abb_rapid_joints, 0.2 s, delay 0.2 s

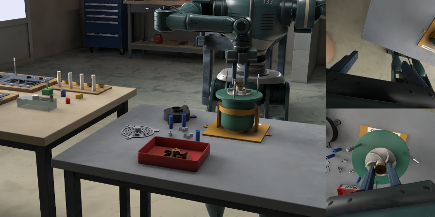R joints 88 19 -91 104 -92 89 -110, 394 -14 196, 0 0 -100, -26 97 0, 31. L joints 18 111 -8 128 112 -86 33, 299 373 310, 0 0 -100, 0 -100 0, 110. Torso joints 427. Base. Camera 2080 114 599, -93 -23 -29, -24 97 0
T_ROB_R: MoveAbsJ [87.7,19.0,-90.8,104.0,-92.2,89.2,-110.0], vmax, fine, tool0;
T_ROB_R: g_MoveTo 30.5;
T_ROB_L: MoveAbsJ [17.8,110.5,-7.7,128.2,112.0,-86.4,33.1], vmax, fine, tool0;
T_ROB_L: g_MoveTo 110.0;
Set_torso [426.8];
Set_base [0.0,0.0,0.0];

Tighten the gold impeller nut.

T_ROB_R: MoveAbsJ [87.7,19.0,-90.7,104.3,-92.5,89.3,-102.5], vmax, fine, tool0;
T_ROB_R: g_MoveTo 0.0;
Set_base [0.1,0.0,0.0];
